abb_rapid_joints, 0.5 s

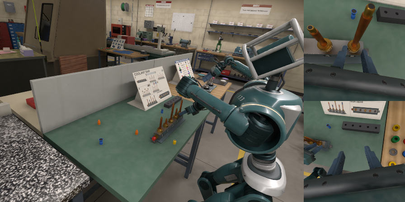R joints 83 99 -57 119 -78 74 2, 400 -404 265, 58 21 -79, 35 -94 1, 50. L joints 103 -12 -115 99 -128 74 115, 431 -140 65, 69 -12 -71, -18 -98 0, 35. Torso joints 372. Base. Camera 116 833 586, 46 -78 -42, -83 -54 10
T_ROB_R: MoveAbsJ [83.2,99.4,-57.2,119.2,-77.6,73.9,2.0], vmax, fine, tool0;
T_ROB_R: g_MoveTo 50.1;
T_ROB_L: MoveAbsJ [102.5,-12.3,-114.7,99.3,-127.6,74.4,114.6], vmax, fine, tool0;
T_ROB_L: g_MoveTo 35.3;
Set_torso [371.5];
Set_base [0.0,0.0,0.0];

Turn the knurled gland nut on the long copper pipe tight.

T_ROB_R: MoveAbsJ [83.2,99.5,-57.0,119.4,-77.6,74.1,2.2], vmax, fine, tool0;
T_ROB_L: MoveAbsJ [102.6,-9.5,-115.4,98.3,-128.0,71.8,112.1], vmax, fine, tool0;
Set_base [0.2,-0.3,-0.1];
